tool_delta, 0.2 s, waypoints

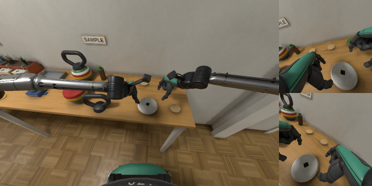R 119 391 350, -33 94 -6, -17 1 98, 39, tips 15 10 124, 15 84 125, 6 44 74, -10 40 66, -21 39 60. L -14 391 326, 33 94 5, 17 -1 -99, 39, tips 15 -10 124, 14 -84 125, 6 -43 74, -10 -40 66, -21 -39 60. Base. Head 0 41. Camera 499, 0 75 67, 100 0 0

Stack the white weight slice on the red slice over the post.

R489501533500500500500t500500500i500500500m500500499r500500500l500500500 L487499531500500500501t500500500i500500500m500500500r500500500l500500500
